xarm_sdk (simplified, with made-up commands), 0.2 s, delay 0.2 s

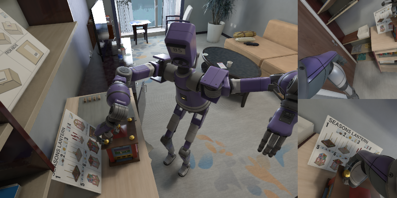R 649 -91 209, -3 4 -100, 62 -79 -5, 18, tips 13 29 124, 23 63 124, 6 62 124, -10 42 56. L 300 500 368, 0 0 -100, -100 0 0, 96, tips 15 12 123, 21 -106 124, 4 -106 125, -13 -107 122. Base. Camera 860 422 893, -57 -53 -63, -66 75 -4
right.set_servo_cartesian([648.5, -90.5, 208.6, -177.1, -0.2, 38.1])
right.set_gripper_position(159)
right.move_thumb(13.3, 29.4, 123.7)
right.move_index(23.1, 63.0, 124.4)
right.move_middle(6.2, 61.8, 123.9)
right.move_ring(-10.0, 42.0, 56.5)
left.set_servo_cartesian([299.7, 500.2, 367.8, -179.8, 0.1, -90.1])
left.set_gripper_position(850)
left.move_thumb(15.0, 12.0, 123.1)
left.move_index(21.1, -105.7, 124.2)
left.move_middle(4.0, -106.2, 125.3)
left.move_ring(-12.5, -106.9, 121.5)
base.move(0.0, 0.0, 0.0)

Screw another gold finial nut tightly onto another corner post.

right.set_servo_cartesian([649.3, -90.5, 209.1, -177.3, 0.0, 7.7])
right.set_gripper_position(29)
right.move_thumb(19.8, 51.1, 116.6)
right.move_index(21.8, 54.5, 121.7)
right.move_middle(6.0, 55.8, 121.3)
right.move_ring(-9.9, 42.0, 56.4)
left.set_servo_cartesian([300.5, 500.1, 367.6, -179.8, 0.1, -90.1])
base.move(0.2, -0.2, 0.0)
